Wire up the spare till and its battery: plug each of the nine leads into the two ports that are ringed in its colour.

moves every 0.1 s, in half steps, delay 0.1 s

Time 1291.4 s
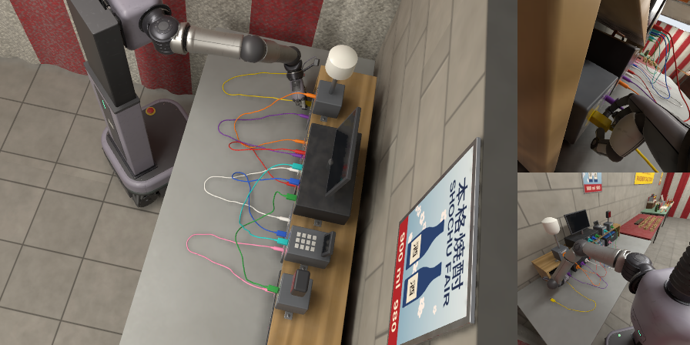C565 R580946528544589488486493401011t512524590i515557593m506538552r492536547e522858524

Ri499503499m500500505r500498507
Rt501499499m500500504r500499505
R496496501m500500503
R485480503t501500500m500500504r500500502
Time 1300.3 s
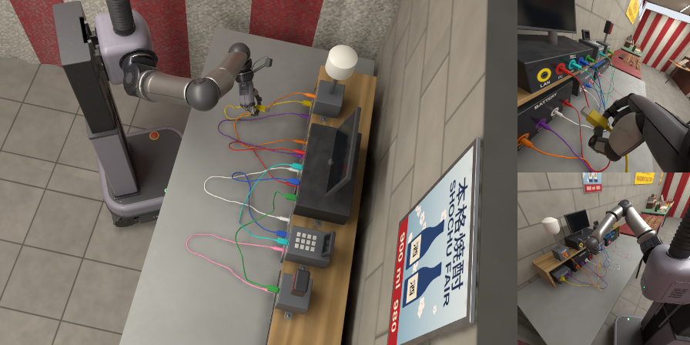C565 R530892485547587489477500403006t515525590i515550592m505538552r492537547e487822457

hold
hold
hold
hold
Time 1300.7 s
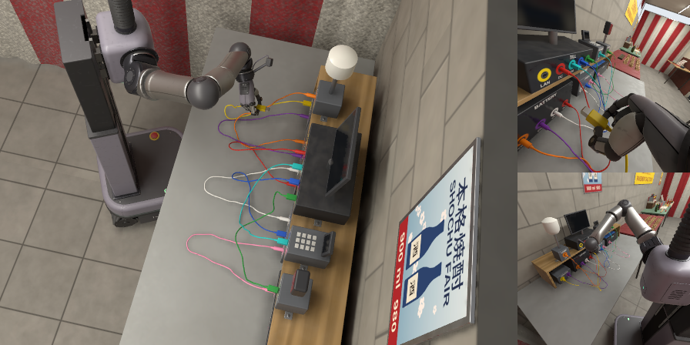C565 R530892487547587488477499403006t515525590i515550592m505538552r492537547e486822456

hold
hold
hold
hold
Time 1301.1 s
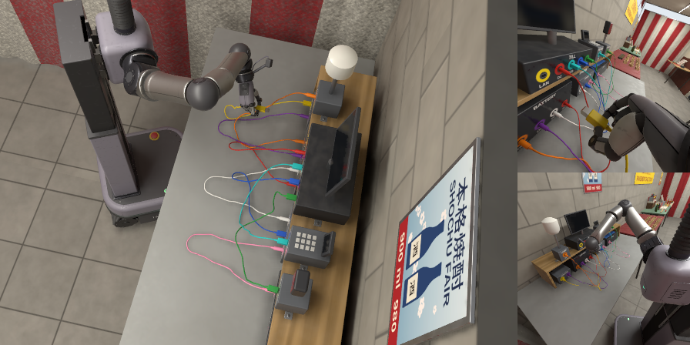C565 R530892486547587488477499403006t515525590i515550592m505538552r492537547e486822456

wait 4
R514504482498496507500
R533510461495494514500
R556516437490490520500
R572522425489490523500
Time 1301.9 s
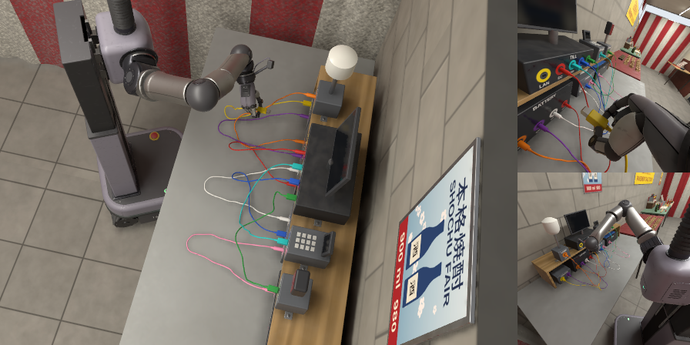C565 R532893484545589488479498402006t515525590i515550592m505538552r492537547e486823454

R580524427490490520500
R583524434493492515500t500516492i503484490
R577520446t500519490i504482488
R567516459t501521487i504480485
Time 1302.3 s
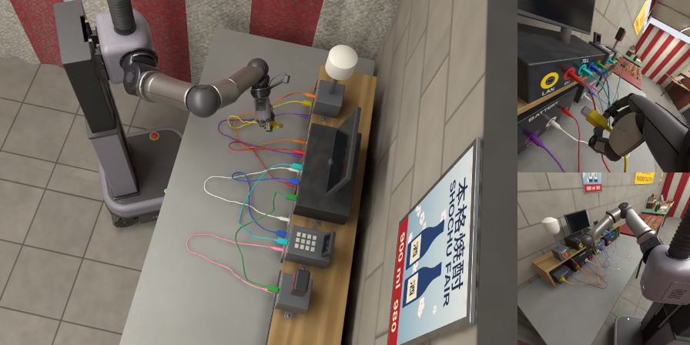C565 R545897471535593486484491402006t515525591i516550592m505538552r492537547e487827452

R546510474t502524485i504478483
Rt502523485
R509500496499500498500t501519489i503482487m500501499r500500499
Rt501514492i503485491
